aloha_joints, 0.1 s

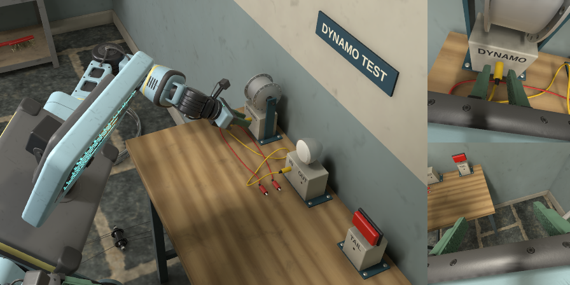R joints 62 99 43 130 -66 85 28, 352 -327 368, 79 24 -56, 37 -92 12, 110. L joints 99 94 -67 125 -144 63 77, 524 534 61, 71 39 -58, 49 -87 1, 28. Torso joints 245. Base. Camera 551 -675 1067, -7 73 -67, 99 10 0
[1.720, 1.645, -1.164, 2.187, -2.507, 1.104, 1.338, 0.25, 1.082, 1.723, 0.753, 2.274, -1.148, 1.482, 0.495, 1.00, 0.245, 0.000, 0.000, 0.000]

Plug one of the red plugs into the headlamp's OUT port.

[1.739, 1.710, -1.129, 2.258, -2.423, 1.086, 1.271, 0.25, 1.083, 1.722, 0.753, 2.274, -1.148, 1.483, 0.495, 1.00, 0.245, 0.000, 0.000, 0.000]
